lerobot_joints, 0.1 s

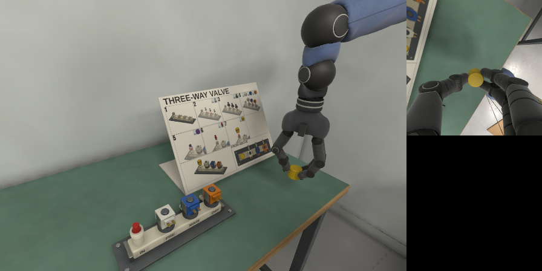R joints 106 64 -122 128 -74 -4 -39, 546 -390 95, -3 -1 -100, -98 -19 3, 22, tips 0 -22 176, 15 22 178, -15 22 178. Torso joints 788. Base. Camera 412 152 439, 60 -66 -45, -73 -68 2
{"j1.pos": 106.0, "j2.pos": 63.7, "j3.pos": -121.7, "j4.pos": 127.9, "j5.pos": -73.7, "j6.pos": -4.1, "j7.pos": -39.4, "grip.pos": 14, "thumb_x.pos": 0.0, "thumb_y.pos": -22.3, "thumb_z.pos": 175.6, "index_x.pos": 15.2, "index_y.pos": 21.9, "index_z.pos": 177.7, "middle_x.pos": -15.2, "middle_y.pos": 21.9, "middle_z.pos": 177.5, "t1.pos": 788.1, "forward.pos": 0.0, "left.pos": 0.0, "turn_left.pos": 0.0}

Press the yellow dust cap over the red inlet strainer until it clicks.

{"j1.pos": 104.6, "j2.pos": 57.9, "j3.pos": -119.2, "j4.pos": 127.3, "j5.pos": -73.3, "j6.pos": -2.7, "j7.pos": -34.2, "grip.pos": 5, "thumb_x.pos": 0.0, "thumb_y.pos": 0.7, "thumb_z.pos": 165.6, "index_x.pos": 15.2, "index_y.pos": 2.9, "index_z.pos": 171.0, "middle_x.pos": -15.2, "middle_y.pos": 5.0, "middle_z.pos": 171.4, "t1.pos": 788.2, "forward.pos": 0.0, "left.pos": 0.0, "turn_left.pos": 0.0}
